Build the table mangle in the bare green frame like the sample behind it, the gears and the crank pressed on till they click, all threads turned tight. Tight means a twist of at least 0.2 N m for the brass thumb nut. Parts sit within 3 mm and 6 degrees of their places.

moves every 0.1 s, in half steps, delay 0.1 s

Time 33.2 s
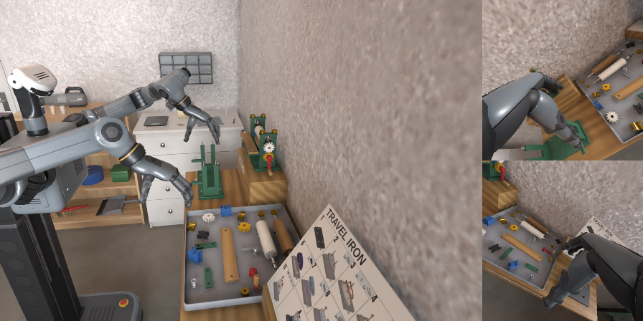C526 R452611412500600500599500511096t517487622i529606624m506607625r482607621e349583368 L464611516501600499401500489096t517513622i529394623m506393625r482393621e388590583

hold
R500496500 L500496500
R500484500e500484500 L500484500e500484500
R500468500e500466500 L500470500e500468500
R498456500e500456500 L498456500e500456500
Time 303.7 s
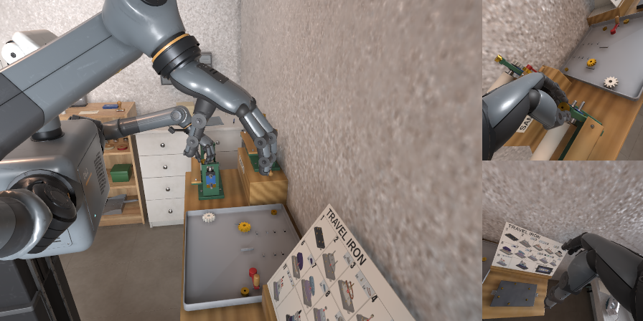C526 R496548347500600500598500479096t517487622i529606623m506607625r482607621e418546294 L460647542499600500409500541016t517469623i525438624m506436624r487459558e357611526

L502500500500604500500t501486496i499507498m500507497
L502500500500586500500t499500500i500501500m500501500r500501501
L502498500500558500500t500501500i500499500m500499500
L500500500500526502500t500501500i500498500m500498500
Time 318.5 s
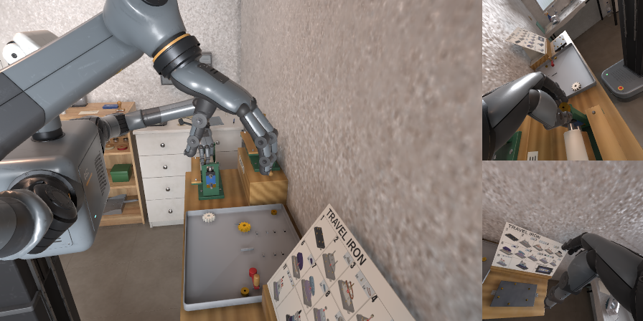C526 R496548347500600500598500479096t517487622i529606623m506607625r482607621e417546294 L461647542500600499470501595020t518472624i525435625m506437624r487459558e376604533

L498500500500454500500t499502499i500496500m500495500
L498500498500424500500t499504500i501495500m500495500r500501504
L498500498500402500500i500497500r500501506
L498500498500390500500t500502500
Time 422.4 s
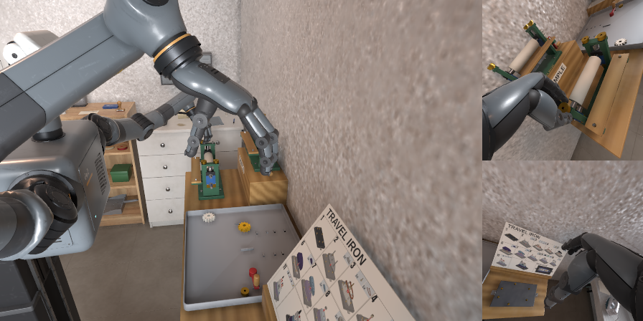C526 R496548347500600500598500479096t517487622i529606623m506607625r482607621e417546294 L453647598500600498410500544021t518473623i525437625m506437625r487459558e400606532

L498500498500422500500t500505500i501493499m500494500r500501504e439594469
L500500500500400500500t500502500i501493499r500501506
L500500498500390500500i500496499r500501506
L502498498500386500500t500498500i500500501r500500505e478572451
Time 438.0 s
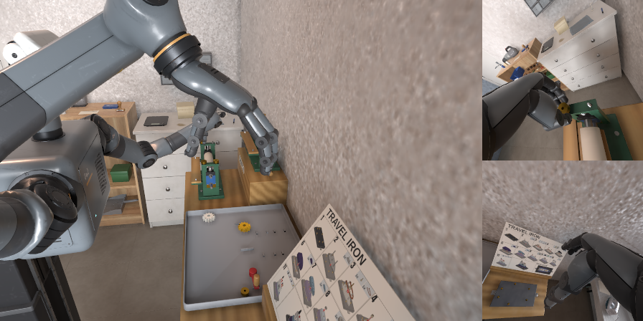C526 R496548347500600500598500479096t517487622i529606623m506607625r482607621e418546294 L453648598500600499554499416022t517474624i525436624m506435624r487460567e405630518

Li500499500m500505500
Lt501493499i500503499m500502499
L500500498500514500500t502480495i499508497m500506496r500500498
L500500496500540500500t502475493i499511496m500508495r500500497
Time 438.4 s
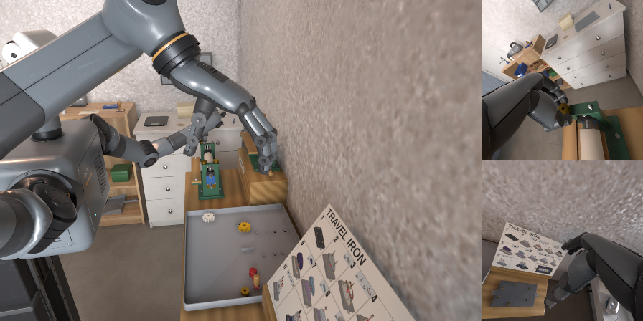C526 R496548347500600500598500479096t517487622i529606623m506607625r482607621e418546294 L452648599500600499556499417021t517475623i525437625m506438625r487460567e406629518

L500500498500572500500t502478494m500509496
L498500500498596500500t501480494i499511497m500510496r500500497e414520504
L496498500498610500500t502477492i499513496m500512495r500500497
L496498500500616500500t502474490i499514495m500513494
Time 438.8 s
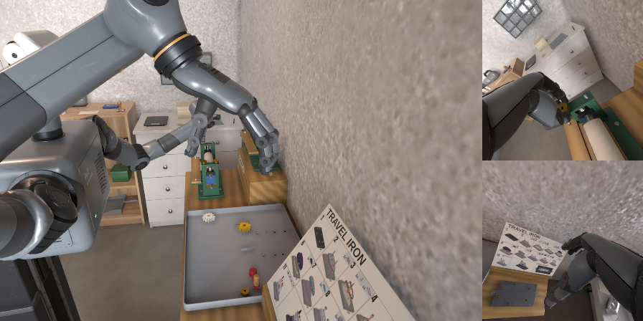C526 R496548347500600500598500479096t517487622i529606623m506607625r482607621e418546294 L453648598500600499512499401017t517471623i525438624m506438624r487460563e393633518

L498500500500616498500t503472489i499516494m500514494r500500497
L496500500500616498500
L496498500498616498500r500499497
L496500502498616500500
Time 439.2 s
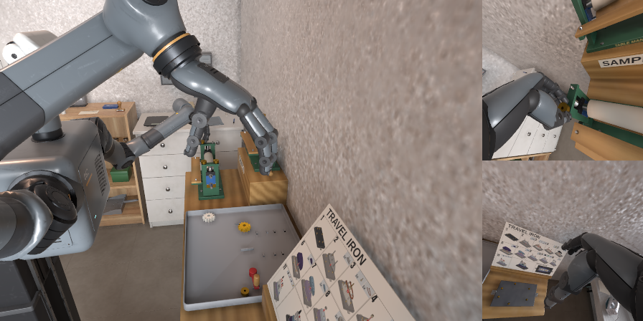C526 R496548347500600500598500479096t517487622i529606623m506607625r482607621e417546295 L452648598499600499432499426016t517470623i525438624m506438624r487460560e379631520

L498500502500616498500
L498500502498616498500r500499499
L498498504498604498500t501485496i499508498m500507497
L498498504498582498500t501500500i500500501m500501500r500500501
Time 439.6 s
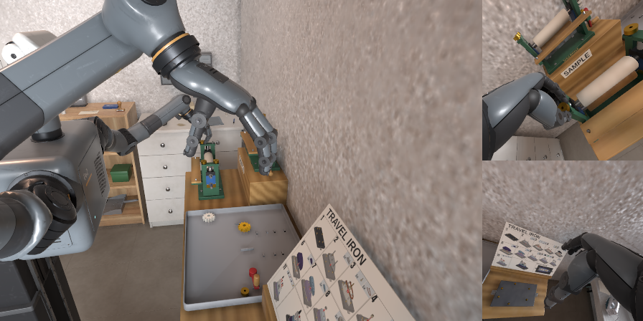C526 R496548347500600500598500479096t517487622i529606623m506607625r482607621e418546294 L452648598499600499400499503016t517470623i525438624m506438624r487459558e384618529

L498498502500554500500t500501500i500499500m500499500r500501501
L498498502500524500500t499501500i500499500m500498500
L498500502500492500500t499501500i500499499m500498500
L498500500500462500500t499502500i500498500m500497500
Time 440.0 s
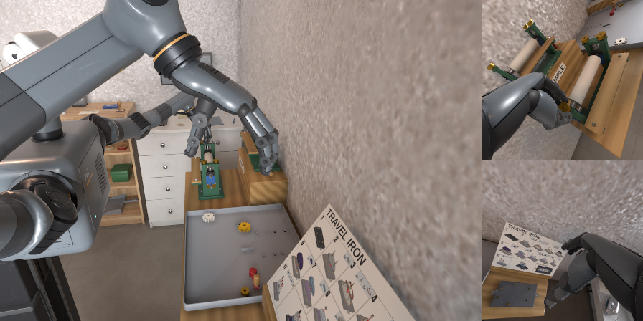C526 R496548347500600500598500479096t517487622i529606623m506607625r482607621e417546294 L452648598500600499410500544021t518473624i525436625m506436624r487459558e397605532

L498500500500434502500t499504499i501495499m500495500r500500503
L500500500500410500500t499503500i501494500r500501505e421582468
L500500498500394500500r500501506
L500498498500386500500i500498500r500500505
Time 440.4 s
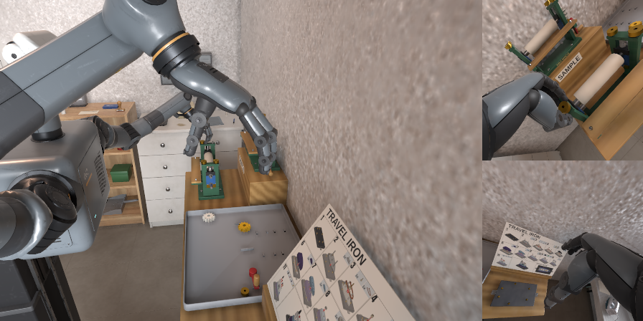C526 R496548347500600500598500479096t517487622i529606623m506607625r482607621e417546295 L452648598499600499400499501028t517476623i525432624m506432624r487460561e383618529

L504500498502384500500t500499500e478558461
L504500500502386500500i500501500
L504500500500386500500r500500501
L506500500500384500500
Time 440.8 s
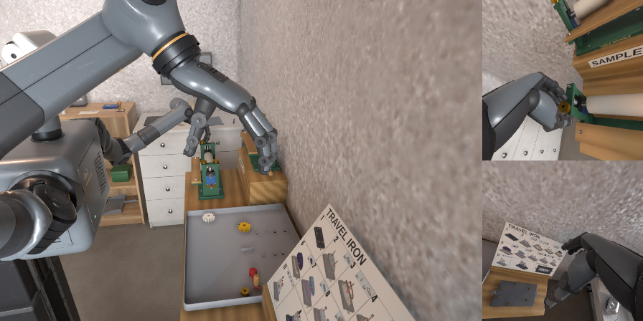C526 R496548347500600500598500479096t517487622i529606623m506607625r482607621e417546295 L452648598499600499433498425030t517476624i526430624m506431624r487460566e377630521

L504500500502384502500
L504500500502384502500
L504500500500392502500t500495500i500505500m500505500
L502498500500412502500
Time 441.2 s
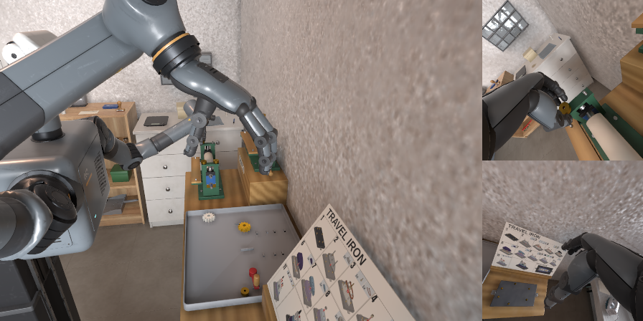C526 R496548347500600500598500479096t517487622i529606623m506607625r482607621e417546294 L452648598501600499513499401029t517476624i526430625m506431624r487460566e391632519

L500498500500440504500i500505500m500505500
L500500500500472502500t500501500i500505500m500505500
L500500500500492502500i500505500m500502500
Li500505500m500499500
